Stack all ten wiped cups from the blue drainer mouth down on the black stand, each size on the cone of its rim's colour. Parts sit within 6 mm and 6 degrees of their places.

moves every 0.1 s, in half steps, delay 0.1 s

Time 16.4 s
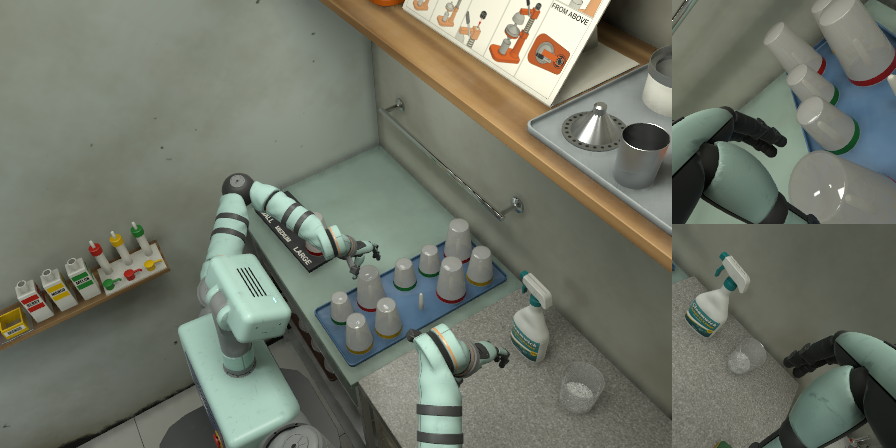C546 R532762391500600500588500547081t513490603i518589604m503590605e498756317 L480832517500600500429500430078t512506605i518416605m503416605e402770540

hold
hold
L501524498t500498500i500503500m500502500
L503550497t500492500i500509500m500508500
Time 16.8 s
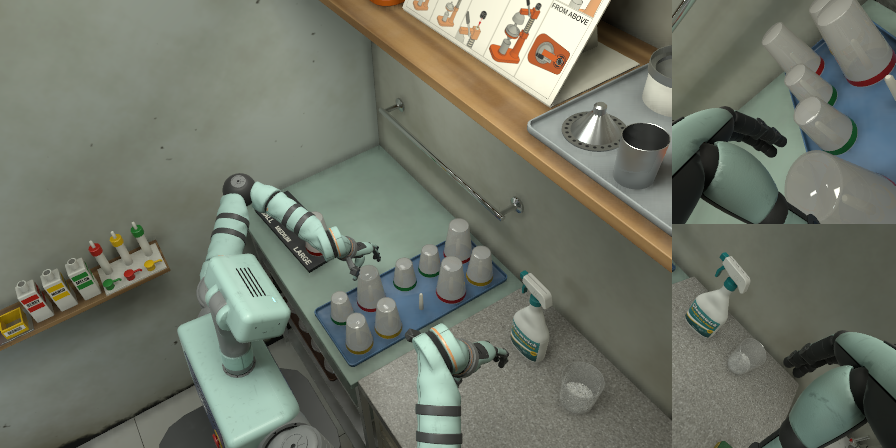C546 R531762391500600500588500547081t513490603i518589604m503590605e498756317 L480833517500600500429500430078t512506605i518416605m503416605e402770540

L503544499t500489500i500512500m500512500
L498526499t500490500i500511500m500512500
L496510499t500491500i500504500m500510500
Lt500501500i500501500m500500499
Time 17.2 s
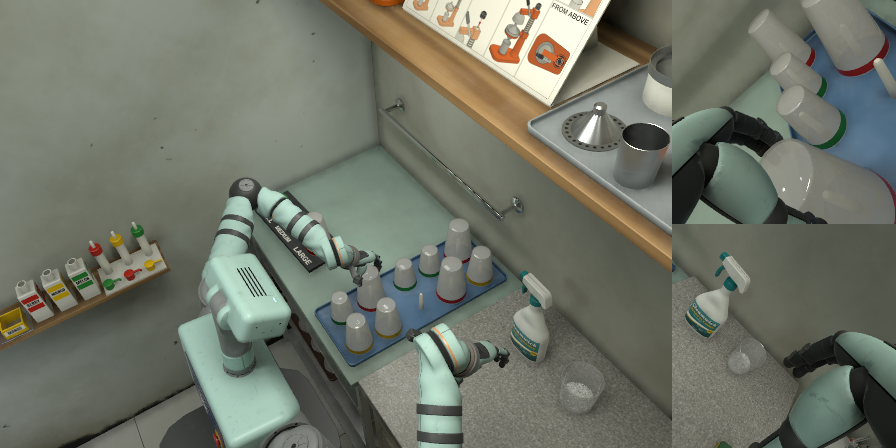C546 R531762391500600500588500547081t513490603i518589604m503590605e498756317 L481841517500600500429500430058t513497605i518426605m503427606e405774541

L496500499t500495500i500504500m500500499
Lt500489500i500507500m500502499
Lt501485500i499509500m500504500
hold
